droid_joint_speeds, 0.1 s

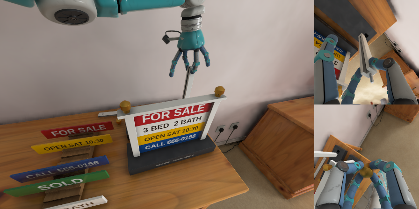R joints 60 53 -54 124 57 -88 -128, 457 -177 335, 44 11 -89, -81 -38 -44, 21, tips 0 -17 122, 17 0 123, 0 18 123, -17 0 123. L joints 71 25 -54 61 -110 86 87, 588 109 277, 10 -13 -99, 74 67 -1, 17, tips 0 15 123, 75 0 122, 0 -16 124, -75 0 122. Torso joints 580. Base. Head 26 37. Camera 155 38 428, 72 35 -60, 44 -90 0

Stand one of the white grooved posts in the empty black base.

[0.00, 0.00, 0.00, 0.00, 0.00, 0.00, 0.00, 0.95, 0.000, 0.000, 0.000, -0.002, -0.010, -0.009, 0.000, 0.000, 0.000, 0.000, 0.000, 0.000, 0.05, -0.10, -0.03, -0.21, -0.03, -0.07, -0.06, 0.98, 0.000, 0.000, 0.000, 0.000, 0.000, 0.000, 0.000, 0.000, 0.000, 0.000, 0.000, 0.000, 0.000, 0.000, 0.000, 0.00, 0.00, 0.00]
